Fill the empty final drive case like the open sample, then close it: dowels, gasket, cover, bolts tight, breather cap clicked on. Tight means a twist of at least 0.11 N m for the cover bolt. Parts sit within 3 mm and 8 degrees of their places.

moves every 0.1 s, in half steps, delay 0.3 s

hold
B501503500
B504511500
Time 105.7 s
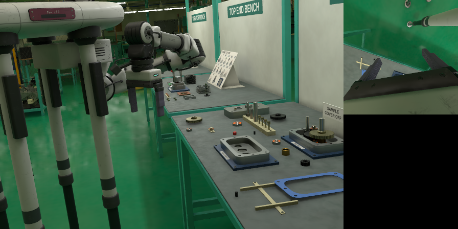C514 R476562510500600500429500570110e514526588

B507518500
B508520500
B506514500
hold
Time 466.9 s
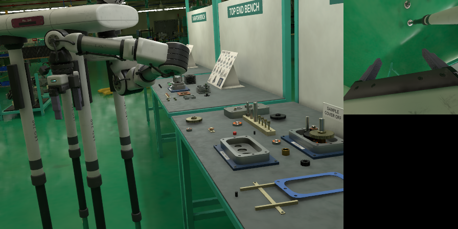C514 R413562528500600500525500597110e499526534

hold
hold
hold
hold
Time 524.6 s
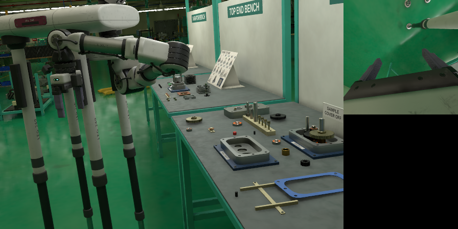C514 R412562533500600500525500597110e500526538

hold
hold
hold
hold
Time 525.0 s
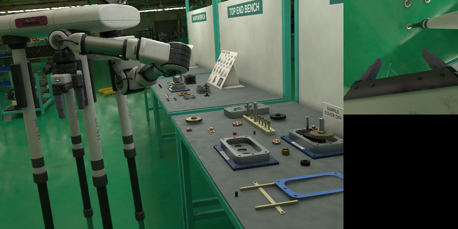C514 R413562533500600500525500597110e500526538

B498494500
B496486500
B494481500
B494482500
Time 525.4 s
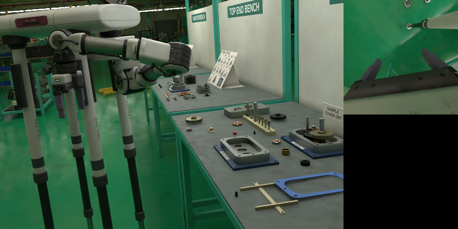C514 R413562533500600500525500597110e500526538

B497490500
hold
hold
hold
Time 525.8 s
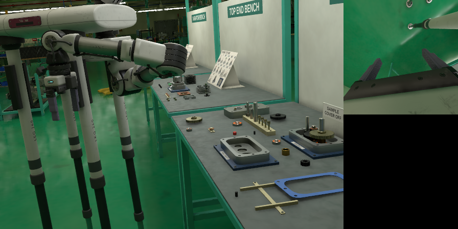C514 R408562526500600500525500597110e496526531

hold
hold
hold
B502501500
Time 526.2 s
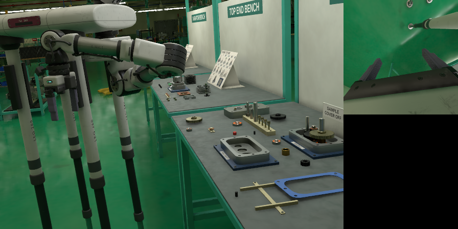C514 R409562526500600500525500597110e496526532

B511505500
B522509500
B526510500
B518507500
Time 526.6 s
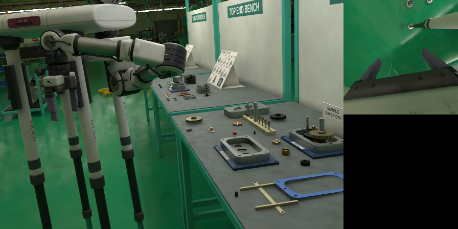C514 R409562526500600500525500597110e496526532

hold
hold
hold
hold
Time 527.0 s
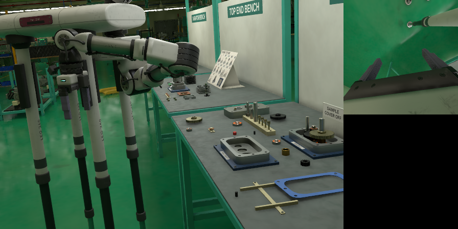C514 R420562528500600500525500597110e506526533

hold
hold
B499500500
B491501500
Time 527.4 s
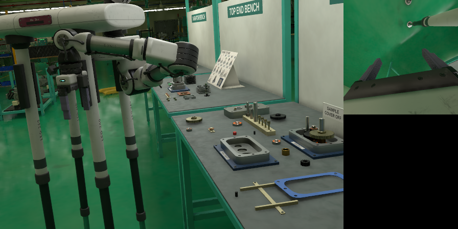C514 R418562528500600500525500597110e506526533

B478502500
B470503500
B473502500
B486501500
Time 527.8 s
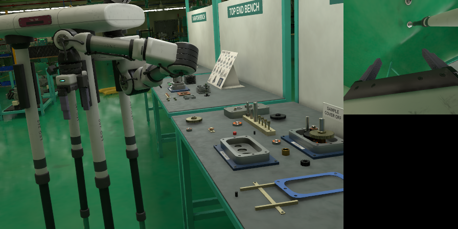C514 R418562528500600500525500597110e504526533

hold
hold
hold
hold
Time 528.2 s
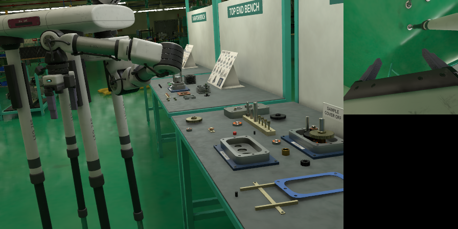C514 R407562532501600500525500597110e494526537

hold
hold
B501500500
B508497500
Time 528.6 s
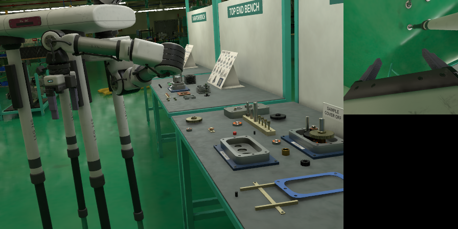C514 R408562531500600500525500597110e495526537

B517492500
B522489500
B517492500
hold
